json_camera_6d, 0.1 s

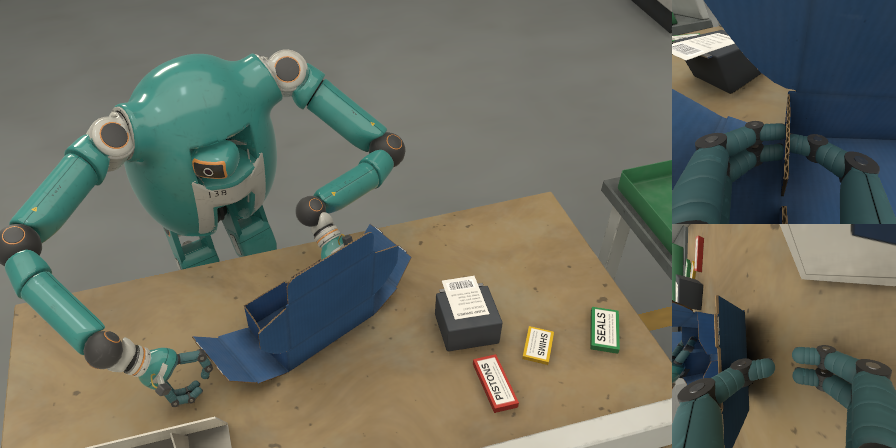R -276 334 1546, 73 39 56, -55 82 15, 16, tips 0 -17 129, 12 16 130, -12 16 130. L 69 162 1684, 55 82 -18, -80 44 -41, 0, tips 0 9 129, 12 -5 130, -12 -5 130. Base. Camera 2180, -5 -72 -69
{"right": {"position": [-0.276, 0.334, 1.546], "rotation": [0.405, 0.417, -0.814, -0.551, 0.822, 0.147], "gripper": 0.016, "thumb": [0.000, -0.017, 0.129], "index": [0.012, 0.016, 0.130], "middle": [-0.012, 0.016, 0.130]}, "left": {"position": [0.069, 0.162, 1.684], "rotation": [0.260, -0.368, -0.893, -0.796, 0.442, -0.414], "gripper": 0.000, "thumb": [0.000, 0.009, 0.129], "index": [0.012, -0.005, 0.130], "middle": [-0.012, -0.005, 0.130]}, "base": [0.000, 0.000, 0.000]}

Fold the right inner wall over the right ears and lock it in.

{"right": {"position": [-0.259, 0.325, 1.555], "rotation": [0.406, 0.417, -0.813, -0.551, 0.822, 0.146], "gripper": 0.024, "thumb": [0.000, -0.023, 0.129], "index": [0.012, 0.022, 0.131], "middle": [-0.012, 0.022, 0.131]}, "left": {"position": [0.070, 0.165, 1.687], "rotation": [0.255, -0.375, -0.891, -0.795, 0.442, -0.414], "gripper": 0.000, "thumb": [0.000, -0.004, 0.120], "index": [0.012, 0.002, 0.126], "middle": [-0.012, 0.006, 0.122]}, "base": [0.000, 0.000, 0.000]}
